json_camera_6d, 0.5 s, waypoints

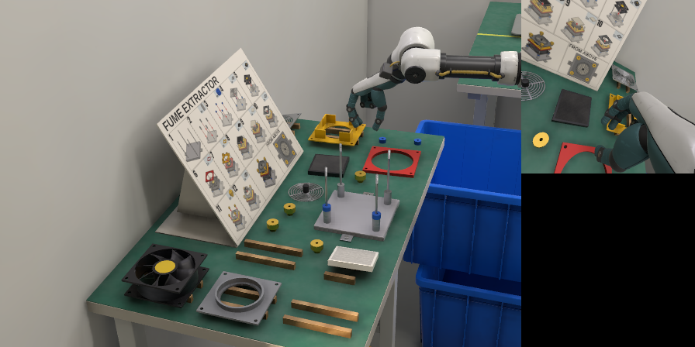R 248 -119 1737, 2 89 45, -81 -25 54, 32, tips 15 23 124, 24 70 125, 6 70 125, -10 40 66, -21 39 60. Base. Camera 893, -6 -86 -50
{"arm": {"position": [0.248, -0.119, 1.737], "rotation": [-0.590, 0.378, -0.713, -0.807, -0.249, 0.535], "gripper": 0.032, "thumb": [0.015, 0.023, 0.124], "index": [0.024, 0.070, 0.125], "middle": [0.006, 0.070, 0.125], "ring": [-0.010, 0.040, 0.066], "little": [-0.021, 0.039, 0.060]}, "base": [0.000, 0.000, 0.000]}

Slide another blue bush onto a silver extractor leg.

{"arm": {"position": [0.306, -0.103, 1.864], "rotation": [-0.599, 0.437, -0.671, -0.798, -0.261, 0.543], "gripper": 0.032, "thumb": [0.015, 0.023, 0.124], "index": [0.024, 0.070, 0.125], "middle": [0.006, 0.070, 0.125], "ring": [-0.010, 0.040, 0.065], "little": [-0.021, 0.039, 0.060]}, "base": [0.000, 0.000, 0.000]}
